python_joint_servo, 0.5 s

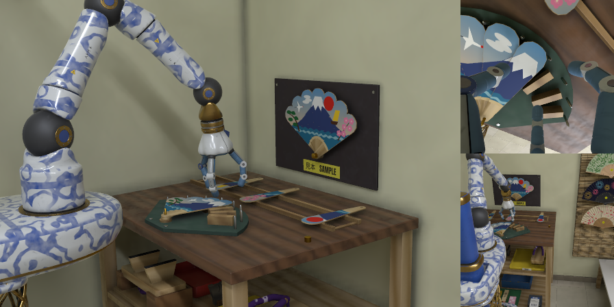R joints -20 27 -33 116 25 36 54, 491 -52 82, 11 -1 -99, 13 -99 3, 84, tips 0 -49 147, 46 27 146, -42 25 147. Torso joints 523. Base. Camera -391 -1358 473, 56 80 -19, 82 -58 -3
arm.servo_j([-0.357, 0.479, -0.573, 2.028, 0.442, 0.630, 0.940])
arm.gripper.move(0.084)
arm.move_thumb(0.000, -0.049, 0.147)
arm.move_index(0.046, 0.027, 0.146)
arm.move_middle(-0.042, 0.025, 0.147)
torso.move(0.523)
base.move(0.000, 0.000, 0.000)

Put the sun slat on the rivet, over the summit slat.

arm.servo_j([0.022, 0.362, -0.234, 2.154, 0.404, 0.215, 0.070])
arm.gripper.move(0.081)
arm.move_index(0.042, 0.025, 0.146)
